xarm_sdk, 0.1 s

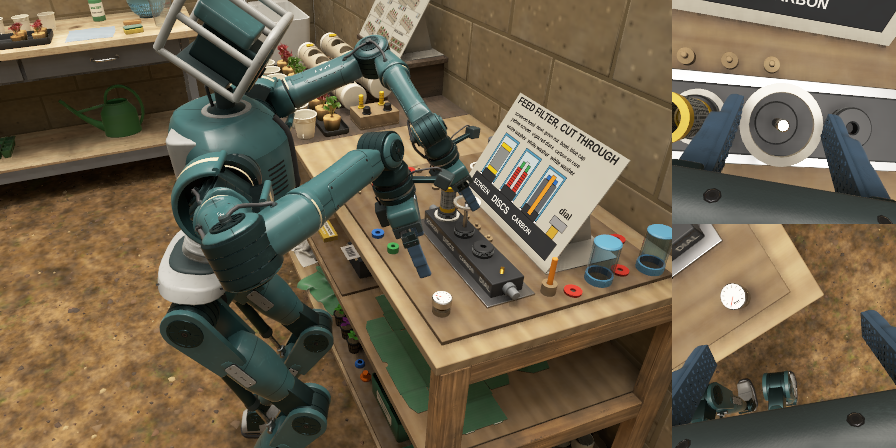R 405 -267 238, 34 0 -94, 1 -100 0, 110. L 546 41 158, 48 12 -87, 23 -97 0, 60. Base. Camera 306 -1074 834, -5 83 -55, 100 3 -4
right.set_servo_cartesian([405.0, -266.5, 238.4, 179.9, -20.0, 0.5])
right.set_gripper_position(850)
left.set_servo_cartesian([546.4, 41.5, 157.8, -179.8, -29.8, 13.4])
left.set_gripper_position(462)
base.move(0.0, 0.0, 0.0)

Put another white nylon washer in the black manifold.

left.set_servo_cartesian([545.6, 40.9, 136.8, -179.8, -29.8, 13.4])
left.set_gripper_position(418)
base.move(0.0, -0.1, 0.0)
